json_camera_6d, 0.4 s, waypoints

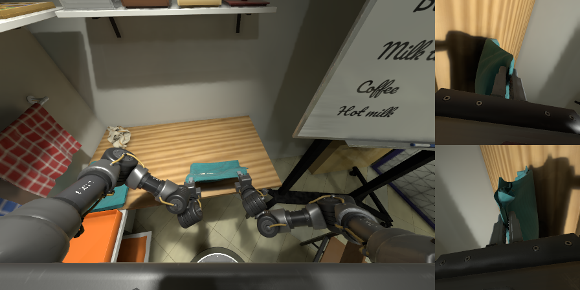R 114 154 760, -15 -38 91, 7 91 40, 7. L -133 182 735, -15 -39 91, -7 -91 -40, 8. Base. Head 0 49. Camera 829, 0 -66 -75
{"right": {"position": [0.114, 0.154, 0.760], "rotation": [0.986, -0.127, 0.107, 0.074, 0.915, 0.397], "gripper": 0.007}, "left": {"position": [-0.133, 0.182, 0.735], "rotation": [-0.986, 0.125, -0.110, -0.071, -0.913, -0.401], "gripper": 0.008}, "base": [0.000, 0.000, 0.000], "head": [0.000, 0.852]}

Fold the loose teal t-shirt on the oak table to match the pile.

{"right": {"position": [0.109, 0.093, 0.739], "rotation": [0.986, -0.127, 0.106, 0.073, 0.909, 0.409], "gripper": 0.004}, "left": {"position": [-0.137, 0.121, 0.714], "rotation": [-0.986, 0.127, -0.109, -0.072, -0.910, -0.408], "gripper": 0.007}, "base": [0.000, 0.000, 0.000], "head": [0.000, 0.852]}
